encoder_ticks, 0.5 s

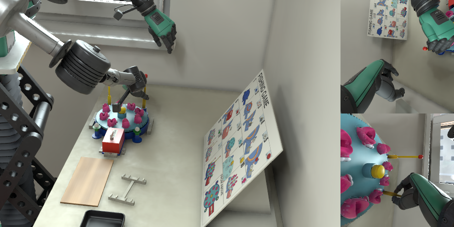R joints 57 15 -102 76 -64 14 59, 408 156 854, 56 44 -70, -60 80 2, 1, tips 15 35 124, 16 57 125, 6 45 63, -10 43 56, -22 42 51. L joints 18 51 -26 114 43 -66 -27, 482 259 996, 27 38 -89, -60 79 15, 25, tips 15 -19 124, 15 -74 126, 6 -44 74, -10 -40 66, -22 -39 60. Torso joints 398. Base. Camera 341 -1136 1549, 11 85 -51, 99 -9 5
2692,2224,892,2908,1322,2202,2716,1,15,35,124,16,57,125,6,45,63,-10,43,56,-22,42,51,2254,2633,1754,3340,2533,1301,1740,25,15,-19,124,15,-74,126,6,-44,74,-10,-40,66,-22,-39,60,398,0,0,2048

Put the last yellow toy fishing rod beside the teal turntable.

2663,2237,914,2916,1316,2189,2671,0,16,46,120,18,47,121,6,45,63,-10,43,55,-22,42,51,2254,2633,1753,3341,2532,1300,1741,25,15,-19,124,15,-74,126,6,-44,74,-10,-40,66,-21,-39,60,398,0,0,2048
